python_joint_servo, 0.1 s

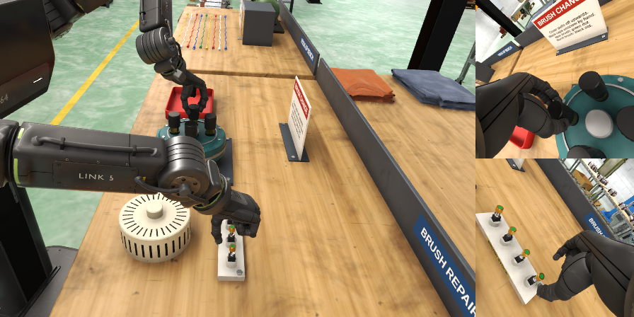R joints 96 38 -110 65 111 -42 -16, 675 -217 973, 0 0 -100, 81 58 0, 30, tips 13 10 105, 12 69 105, 5 37 62, -9 33 56, -18 33 50. L joints 128 23 -133 115 86 -79 137, 487 156 1013, -1 -1 -100, -58 -82 2, 23, tips 14 -22 104, 20 -57 105, 5 -58 105, -8 -35 50, -18 -34 45. Torso joints 728. Base. Camera 731 -655 1435, -12 82 -56, 98 19 7
right.servo_j([1.684, 0.663, -1.918, 1.135, 1.938, -0.727, -0.278])
right.gripper.move(0.030)
right.move_thumb(0.013, 0.010, 0.105)
right.move_index(0.012, 0.069, 0.105)
right.move_middle(0.005, 0.037, 0.062)
right.move_ring(-0.009, 0.033, 0.056)
right.move_little(-0.018, 0.033, 0.050)
left.servo_j([2.227, 0.398, -2.326, 2.012, 1.501, -1.386, 2.398])
left.gripper.move(0.023)
left.move_thumb(0.014, -0.022, 0.104)
left.move_index(0.020, -0.057, 0.105)
left.move_middle(0.005, -0.058, 0.105)
left.move_ring(-0.008, -0.035, 0.050)
left.move_little(-0.018, -0.034, 0.045)
torso.move(0.728)
base.move(0.000, 0.000, 0.000)

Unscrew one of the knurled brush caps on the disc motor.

right.servo_j([1.687, 0.664, -1.919, 1.138, 1.937, -0.727, -0.274])
right.gripper.move(0.031)
right.move_thumb(0.012, 0.010, 0.105)
right.move_index(0.012, 0.070, 0.105)
right.move_little(-0.018, 0.033, 0.049)
left.servo_j([2.265, 0.223, -2.425, 1.842, 1.821, -1.418, 2.623])
left.gripper.move(0.008)
left.move_thumb(0.014, -0.027, 0.103)
left.move_index(0.020, -0.055, 0.104)
left.move_middle(0.005, -0.055, 0.104)
